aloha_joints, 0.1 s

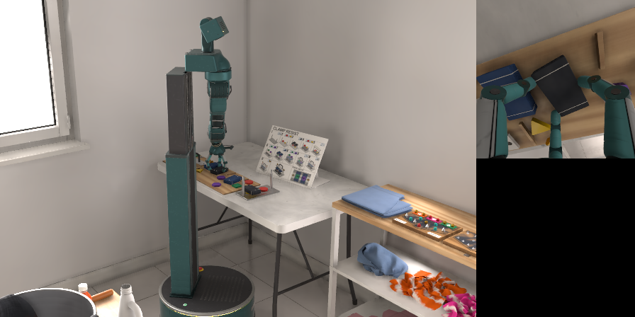R joints -104 28 50 -18 -41 -152, -19 500 35, 0 0 -100, -8 -100 0, 76, tips 0 -45 152, 42 24 153, -39 22 152. Torso joints 743. Base. Camera 601 -2987 1288, -13 94 -32, 99 14 0
[-1.812, 0.493, 0.873, -0.320, -0.720, -2.647, 0.51, 0.000, -0.045, 0.152, 0.042, 0.024, 0.153, -0.039, 0.022, 0.152, 0.743, 0.000, 0.000, 0.000]

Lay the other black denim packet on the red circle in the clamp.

[-1.804, 0.437, 1.022, -0.339, -0.827, -2.606, 0.42, 0.000, -0.045, 0.151, 0.032, 0.020, 0.152, -0.035, 0.023, 0.152, 0.743, 0.000, 0.000, 0.000]
